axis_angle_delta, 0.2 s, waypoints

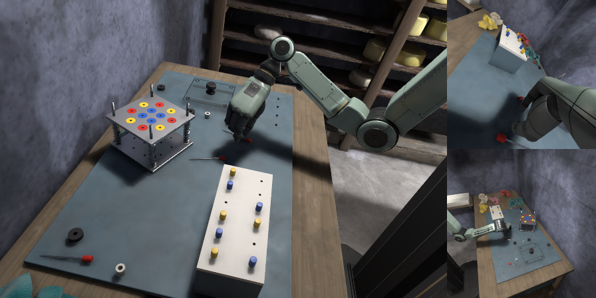R 549 -53 944, 8 1 -100, 48 87 5, 12, tips 20 34 149, 21 78 150, 8 53 90, -14 48 80. Base. Camera 547 664 1493, 5 -75 -66, -98 -17 12

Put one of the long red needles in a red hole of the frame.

position: 1.1 1.2 0.7; rotation: 0.08 -0.68 0.73 9.7; gripper: 1.3; thumb: 0.0 0.0 0.0; index: 0.0 0.0 0.0; middle: 0.0 0.0 0.0; ring: 0.0 0.0 0.0
base: 0.0 0.0 0.0
